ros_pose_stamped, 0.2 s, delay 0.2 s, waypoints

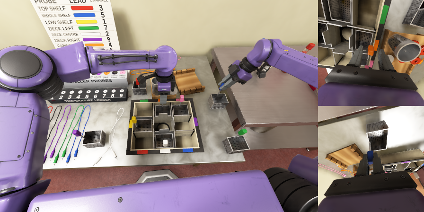R 516 -367 137, 3 39 -92, -100 7 0, 16. L 478 -62 140, 0 0 -100, 100 -6 0, 46. Base. Head -6 57. Camera 120 -8 622, 54 -5 -84, -10 -100 0
right_pose: {position: {x: 0.5162, y: -0.3665, z: 0.1368}, orientation: {x: -0.669, y: 0.716, z: 0.136, w: 0.146}}
right_gripper: {position: 0.0162}
left_pose: {position: {x: 0.4784, y: -0.0617, z: 0.1402}, orientation: {x: 0.729, y: 0.685, z: 0.003, w: 0.000}}
left_gripper: {position: 0.0459}
base: {forward: 0.0000, left: 0.0000, turn_left: 0.000}
head: {pan: -0.100, tilt: 1.000}

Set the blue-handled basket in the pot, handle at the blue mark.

right_pose: {position: {x: 0.4971, y: -0.3427, z: 0.1829}, orientation: {x: -0.774, y: 0.601, z: 0.158, w: 0.122}}
right_gripper: {position: 0.0000}
left_pose: {position: {x: 0.5158, y: -0.0277, z: 0.1835}, orientation: {x: 0.726, y: 0.688, z: 0.000, w: -0.001}}
base: {forward: -0.0005, left: 0.0000, turn_left: 0.000}
head: {pan: -0.101, tilt: 0.999}
